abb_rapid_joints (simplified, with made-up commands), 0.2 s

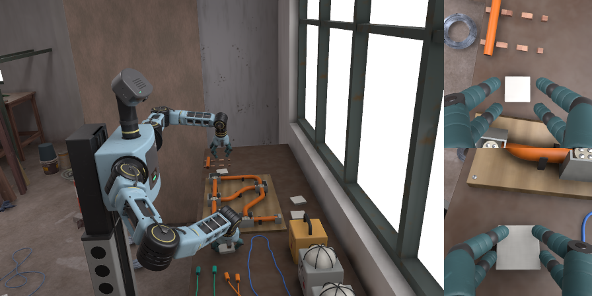R joints 59 63 -84 118 -85 53 -142, 370 -106 29, -7 57 -82, 99 13 0, 27, tips 19 -19 131, 19 24 131, -19 35 132, -19 -35 132. L joints 84 96 -90 105 -112 90 17, 363 577 120, -5 37 -93, 99 13 0, 42, tips 19 29 131, 19 -29 131, -19 -28 131, -19 29 131. Torso joints 691. Base. Camera 391 -1237 832, -1 94 -35, 100 -1 -6
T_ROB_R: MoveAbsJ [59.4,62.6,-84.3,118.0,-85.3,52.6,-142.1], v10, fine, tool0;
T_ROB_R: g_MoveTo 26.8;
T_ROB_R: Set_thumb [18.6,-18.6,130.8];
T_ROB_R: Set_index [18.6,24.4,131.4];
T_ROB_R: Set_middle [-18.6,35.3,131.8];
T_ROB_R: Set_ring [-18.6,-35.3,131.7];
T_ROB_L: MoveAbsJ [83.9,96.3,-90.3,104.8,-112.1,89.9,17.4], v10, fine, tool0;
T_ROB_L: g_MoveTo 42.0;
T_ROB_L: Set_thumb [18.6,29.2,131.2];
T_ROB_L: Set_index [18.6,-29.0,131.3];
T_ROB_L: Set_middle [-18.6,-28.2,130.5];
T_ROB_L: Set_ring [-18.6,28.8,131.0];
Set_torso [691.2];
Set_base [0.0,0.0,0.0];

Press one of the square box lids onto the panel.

T_ROB_R: g_MoveTo 20.6;
T_ROB_R: Set_thumb [18.6,-17.7,130.6];
T_ROB_R: Set_index [18.6,18.5,131.4];
T_ROB_R: Set_middle [-18.6,20.5,129.7];
T_ROB_R: Set_ring [-18.6,-20.5,129.7];
T_ROB_L: g_MoveTo 42.2;
T_ROB_L: Set_thumb [18.6,29.3,131.2];
T_ROB_L: Set_index [18.6,-29.2,131.3];
T_ROB_L: Set_middle [-18.6,-28.5,130.6];
T_ROB_L: Set_ring [-18.6,28.6,131.1];
Set_base [0.0,-0.1,0.0];
